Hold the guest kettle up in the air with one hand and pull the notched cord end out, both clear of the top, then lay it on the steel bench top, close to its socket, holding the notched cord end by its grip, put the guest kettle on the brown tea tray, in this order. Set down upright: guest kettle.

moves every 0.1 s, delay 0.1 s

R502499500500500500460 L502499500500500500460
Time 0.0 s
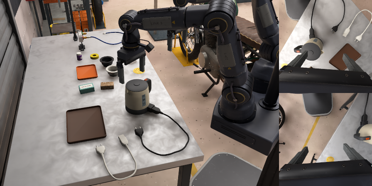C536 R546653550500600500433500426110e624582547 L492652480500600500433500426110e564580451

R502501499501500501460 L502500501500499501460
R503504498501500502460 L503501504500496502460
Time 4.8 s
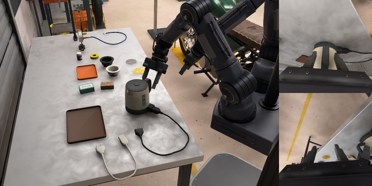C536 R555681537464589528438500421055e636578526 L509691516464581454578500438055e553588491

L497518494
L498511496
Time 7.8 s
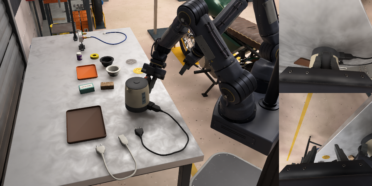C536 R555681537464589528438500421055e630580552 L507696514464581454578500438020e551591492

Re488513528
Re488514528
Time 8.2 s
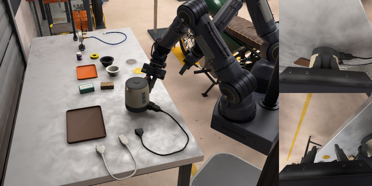C536 R555681537464589528438500421055e626585564 L507696514464581454578500438020e551590492

R494500492e486512507 L496477499
R487499483e482509493 L490467497
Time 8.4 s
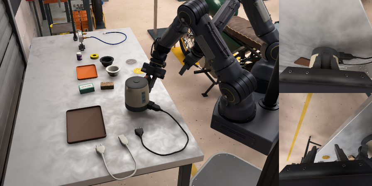C536 R555681537464589528438500421055e623588569 L506694514464581454578500438020e551590492

R480499474e476511483 L484466495
R473498467501500501500e471514477 L483472495
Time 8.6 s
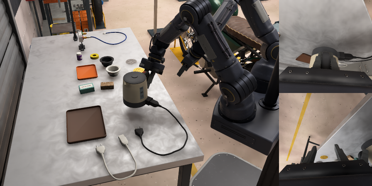C536 R551681533464589528438500421055e620590568 L504687513464581454578500438020e552588488

R469498463 L487480496
R468498462 L493488498
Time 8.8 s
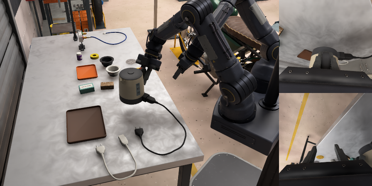C536 R545680525464589528438500421055e614593563 L500682512464581454578500438020e553587485

R467498461
R468498461 L500497500
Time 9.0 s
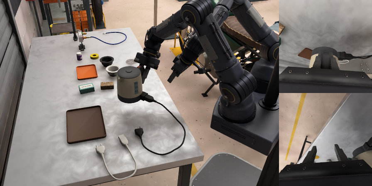C536 R538680517464589529438500422055e607596557 L499680512464581454578500438020e553586484

R469498461
R470497462e478524465
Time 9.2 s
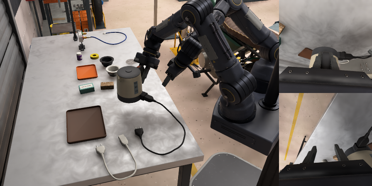C536 R531680509464589529438501421055e602600549 L498680512464581454578500438020e553586484

R471496462500501501500e480526464
R473496463
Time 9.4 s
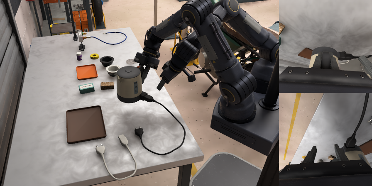C536 R524679501465589529438501422055e598605542 L498680512464581454578500438020e553586484

R474497464
R478497470
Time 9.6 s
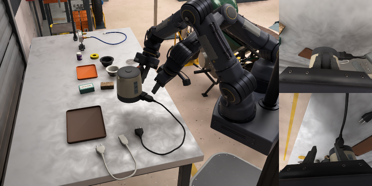C536 R518679494465589529437501422055e594610534 L498680512464581454578500438020e553586484

R485497478500499501500e492524476 L502497500
R492497488e494518489
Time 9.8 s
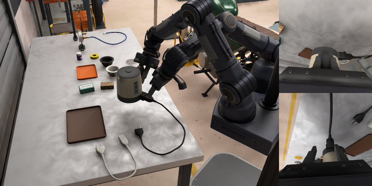C536 R513679488465589529437501422055e592616525 L498680512464581454578500438020e553586485

hold
R500499499
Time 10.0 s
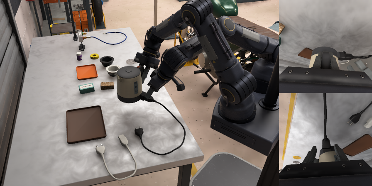C536 R512678486464589529438500422055e590620523 L498680512464581454578500438020e553586484

hold
hold
R500503501500501499500
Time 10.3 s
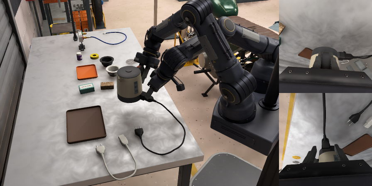C536 R512678486464589529438500422055e590620522 L498680512464581454578500438020e553586484

R498508502
R497513502500501499500
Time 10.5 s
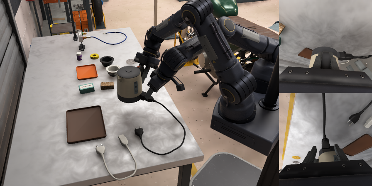C536 R512679486465589529437501422055e590621522 L498680512464581454578500438020e553586484

R496514504
R496513504
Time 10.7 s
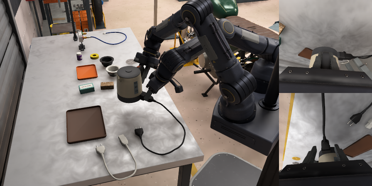C536 R511681486466589529437501422055e589623521 L498680512464581454578500438020e553586484

R497508504
R500504502
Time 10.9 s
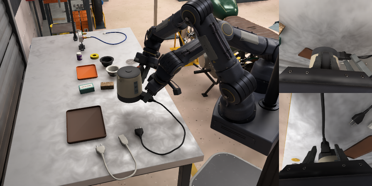C536 R509685487466589529437501423055e588625521 L498680512464581454578500438020e553586484

hold
hold
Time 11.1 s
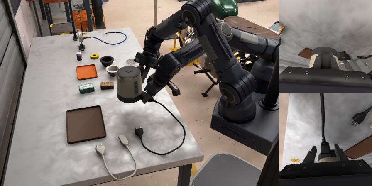C536 R509686487466589529437501423055e588625521 L498680512464581454578500438020e553586484

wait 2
R501499500500500500460
R501499500500500500460
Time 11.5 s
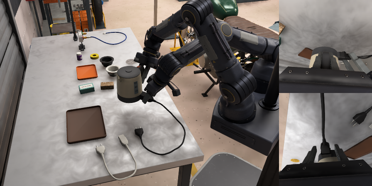C536 R509686487466589529437501423055e588625521 L498680512464581454578500438020e553586484

R502500500500500500460
R502499500
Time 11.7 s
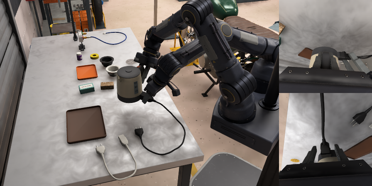C536 R509686487466589529437501423054e588625521 L498680512464581454578500438020e553586484

R502499500500500500460
R501499500500500500467
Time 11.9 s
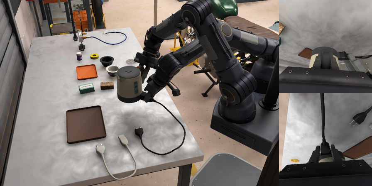C536 R509686488466589529437501423027e588625521 L498680512464581454578500437020e553586484

R501499500
hold
hold
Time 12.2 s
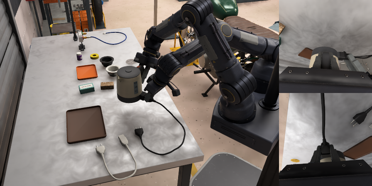C536 R509686487466589529437501423026e588626521 L498680512463581454578500437020e553586484

hold
R505499499500499500500
R510499497499497499500
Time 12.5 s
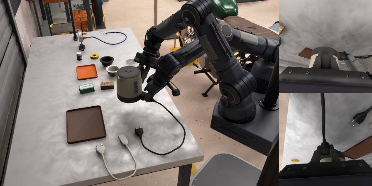C536 R509686487466589529437501423026e588626521 L498680512463581454578500437020e553586484

R515498494498495497500
R518499492497495496500
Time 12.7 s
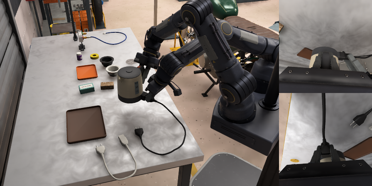C536 R510686487466590528439501421026e588624522 L499680511465581453579499439020e553587484

R520500489497495496500 L497497503500503503500
R521500487497496496500 L495497504
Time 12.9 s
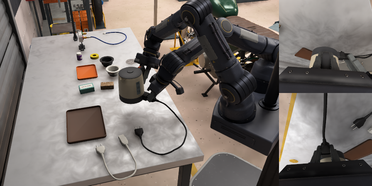C536 R512686487466590526441501419026e589622525 L500680511468581451581496441020e553587485

R521500486497496495500
R521500486497495495500
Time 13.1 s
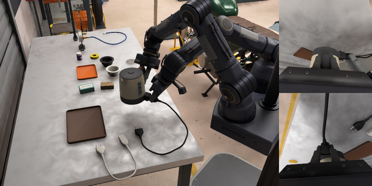C536 R515686486466591524443501418026e589621526 L501681510469581450581496442021e552587485

R515499490
R505498499499499500500
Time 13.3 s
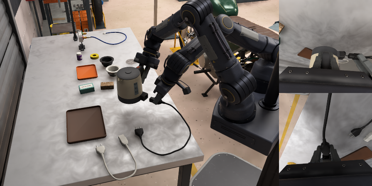C536 R519686482469593521447501416026e590620527 L498680512464581454578500438020e553587485

hold
hold
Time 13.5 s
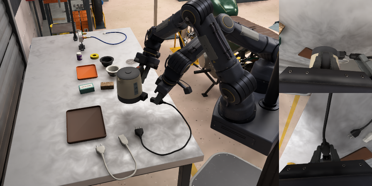C536 R519686482469593521447501415026e590619527 L498680512463581454578500438020e553586484

hold
R501504500500501500500
R501511500501502501500e496508499
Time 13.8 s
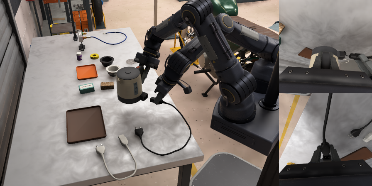C536 R519686483469593521447501415026e590619528 L498680512463581454578500438020e553587485

R500520500501503502500
R500525501501504503500
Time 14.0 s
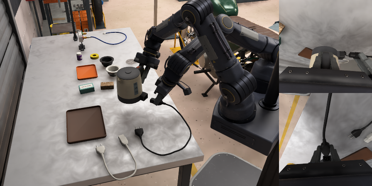C536 R519688482469592522446501416026e589620527 L498680512463581454578500438020e553586485

R500530502502504504500
R500531502502505504500
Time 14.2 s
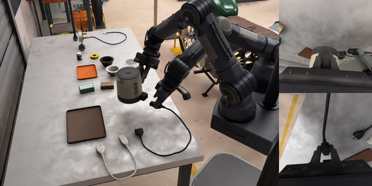C536 R519693483468592523443501418026e588622526 L498680512463581454578500438020e553586485

R500527501502504503500
R500521501501503503500
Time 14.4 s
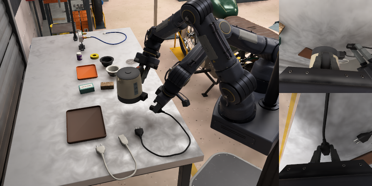C536 R518700483466590526440501420026e588625525 L498680512463581454578500438020e553586485

R501514501
R501508500500501501500
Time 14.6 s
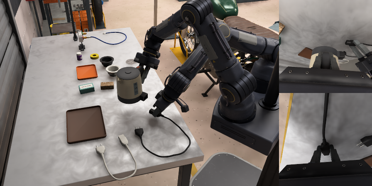C536 R518705483465589528439500421026e587627523 L498680512463581454578500438020e553586485

R501503500
hold
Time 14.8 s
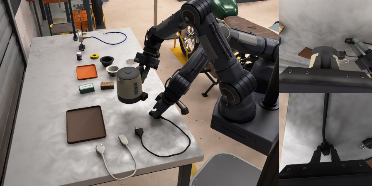C536 R518707483464589528438500421026e587628523 L498680512463581454578500438020e553586485

hold
R502500500500500500520
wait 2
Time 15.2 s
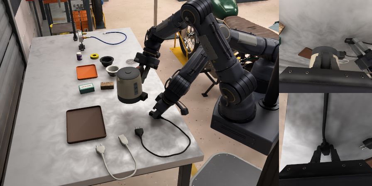C536 R518707483464589528438500422026e587628523 L498680512463581454578500438020e553586485

hold
hold
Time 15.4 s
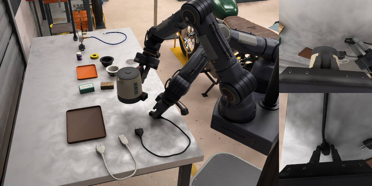C536 R518707483464589528438500422037e587628523 L498680512463581454578500438020e553586485

hold
hold
